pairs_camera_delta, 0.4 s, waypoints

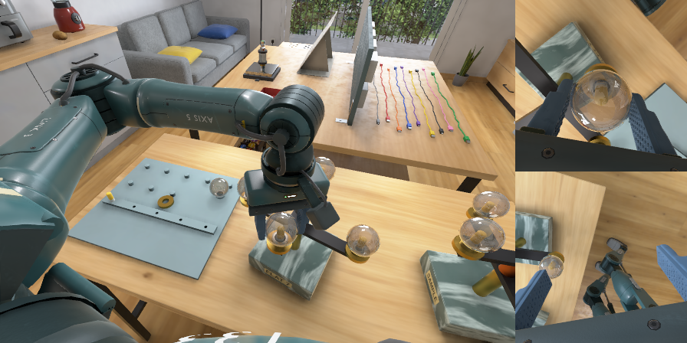R 530 169 120, 0 75 66, 18 65 -74, 110. L 39 96 422, 0 74 67, -98 12 -13, 57. Base. Head 28 42. Camera 577, 0 -74 -67

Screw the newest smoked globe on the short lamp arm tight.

R: position x=+0 y=+1 z=+0 | L: position x=+0 y=+1 z=-1 rotation rx=-0.6 ry=+37.1 rz=+33.5 grip=-5 | base forward=+0 left=+0 turn_left=+0.0
